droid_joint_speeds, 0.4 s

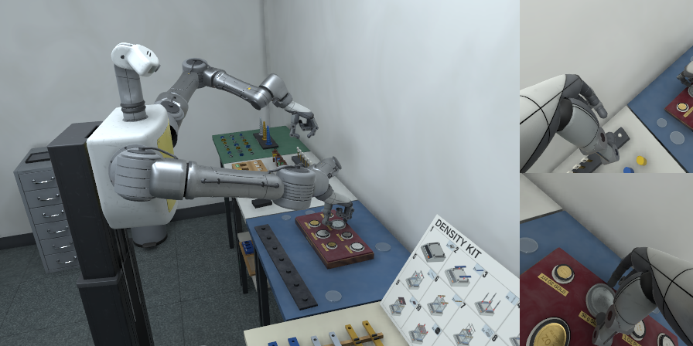R joints 78 9 -82 61 -134 58 -112, 661 166 41, 0 -1 -100, 97 25 0, 29, tips 14 19 122, 17 81 123, 7 48 68, -11 46 60. L joints 63 98 -68 128 64 -53 58, 581 410 291, 0 0 -100, -100 2 0, 14, tips 16 -29 123, 18 -72 124, 7 -47 80, -11 -44 71. Torso joints 775. Base. Camera 335 -1167 851, 4 91 -40, 100 -7 -6

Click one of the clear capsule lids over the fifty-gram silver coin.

[0.03, 0.03, 0.01, 0.05, 0.01, 0.03, 0.02, 0.87, 0.000, 0.000, 0.000, 0.000, 0.000, 0.000, 0.000, 0.000, 0.000, 0.000, 0.000, 0.000, 0.00, 0.01, 0.00, 0.02, -0.01, 0.00, 0.01, 0.86, 0.000, 0.000, 0.000, 0.000, 0.000, 0.000, 0.000, 0.000, 0.000, 0.000, 0.000, 0.000, 0.001, 0.000, 0.000, 0.000]
